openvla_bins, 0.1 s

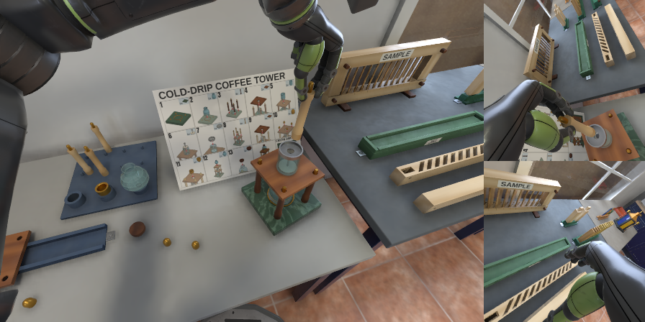R 532 -170 426, 1 66 75, 66 -56 49, 96, tips 15 -12 123, 21 106 124, 4 106 125, -13 107 122, -28 104 102. L 117 -122 389, 0 66 75, -79 46 -40, 12, tips 16 -34 124, 24 -61 125, 6 -61 125, -10 -42 56, -22 -41 51. Base. Camera 1301, 0 -66 -75

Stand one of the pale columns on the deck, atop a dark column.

128 128 128 128 128 128 255 128 128 128 128 128 128 128 128 128 128 128 128 128 128 128 143 134 132 128 131 131 0 128 128 128 128 128 128 128 128 128 128 128 128 128 128 128 128 128 128
